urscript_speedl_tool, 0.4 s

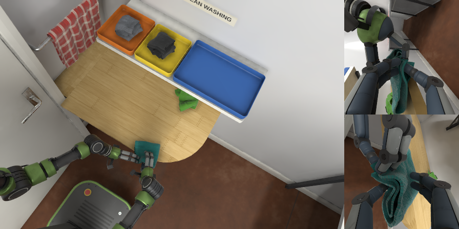R 7 1261 249, -5 45 89, 32 -84 44, 36, tips 0 -27 146, 12 26 146, -12 26 147. L -44 1266 234, 94 24 -23, -23 97 6, 5, tips 0 11 143, 12 -10 145, -12 -11 146. Base. Camera 1284, 11 93 36, 99 -11 0

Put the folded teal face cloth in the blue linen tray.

speedl(in_tool([-0.003, 0.000, 0.007, 0.00, 0.00, 0.00]), a=5) # right
rq_move(163) # right
set_thumb([0.000, -0.004, 0.000]) # right
set_index([0.000, 0.008, 0.000]) # right
set_middle([0.000, 0.003, 0.000]) # right
speedl(in_tool([-0.002, -0.023, -0.011, 0.00, 0.00, 0.00]), a=5) # left
rq_move(255) # left
set_thumb([0.000, 0.000, 0.000]) # left
set_index([0.000, 0.000, 0.000]) # left
set_middle([0.000, 0.000, 0.000]) # left
set_base([0.000, 0.000, 0.000])
